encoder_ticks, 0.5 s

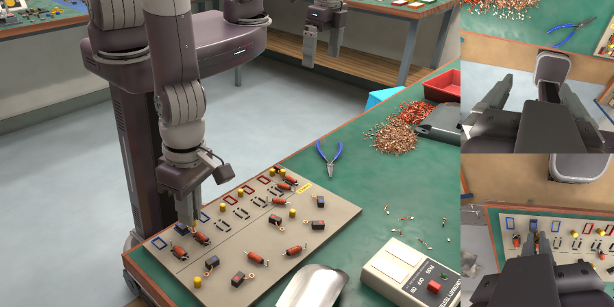R joints 16 33 29 107 0 11 149, 377 -280 52, 0 0 -100, -25 97 0, 11. L joints 7 2 16 138 0 25 -7, 288 215 202, -1 0 -100, 0 -100 0, 94. Torso joints 686. Base. Camera 819 -596 526, -61 58 -54, 69 72 -1
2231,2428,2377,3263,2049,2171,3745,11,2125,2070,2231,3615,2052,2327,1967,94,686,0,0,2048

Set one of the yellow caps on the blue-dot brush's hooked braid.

2231,2435,2380,3260,2047,2165,3747,7,2125,2070,2231,3615,2052,2327,1967,94,686,0,0,2048
